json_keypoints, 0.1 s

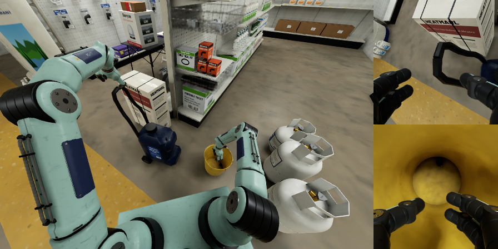R 563 -437 240, -1 -5 -100, -100 -8 1, 34, tips 0 -30 177, 15 27 178, -15 26 178. L 861 283 978, 61 26 -75, -27 -81 -51, 79, tips 0 52 176, 15 -50 178, -15 -50 178. Camera 47 -17 1385, 65 -14 -74, -22 -98 0
{"right": {"points": [563.4, -431.1, 359.8, 589.3, -434.8, 239.6, 535.8, -439.3, 240.2], "thumb": [0.0, -29.7, 176.6], "index": [15.2, 26.7, 178.2], "middle": [-15.2, 26.3, 178.2]}, "left": {"points": [788.4, 251.6, 1067.4, 847.9, 242.9, 952.2, 875.1, 323.8, 1003.0], "thumb": [0.0, 51.7, 176.4], "index": [15.2, -50.0, 177.9], "middle": [-15.2, -50.4, 177.7]}}

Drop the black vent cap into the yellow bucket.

{"right": {"points": [563.6, -431.1, 398.6, 596.6, -434.3, 278.4, 528.9, -439.9, 279.1], "thumb": [0.0, -38.4, 176.6], "index": [15.2, 35.3, 178.2], "middle": [-15.2, 35.0, 178.2]}, "left": {"points": [788.3, 251.7, 1067.5, 847.7, 242.9, 952.3, 875.0, 324.0, 1003.3], "thumb": [0.0, 52.2, 176.4], "index": [15.2, -50.3, 178.0], "middle": [-15.2, -50.8, 177.7]}}
